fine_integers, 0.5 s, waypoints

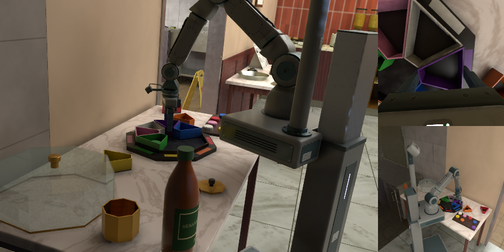R 495 156 52, -1 0 -100, 82 -57 -1, 94. Base. Camera -608 1177 541, 66 -69 -31, -70 -71 8
49504,15590,5156,-27773,-14548,114,9387,0,0,0

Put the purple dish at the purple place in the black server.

49563,15495,4577,-27778,-14549,109,10687,-22,0,-3
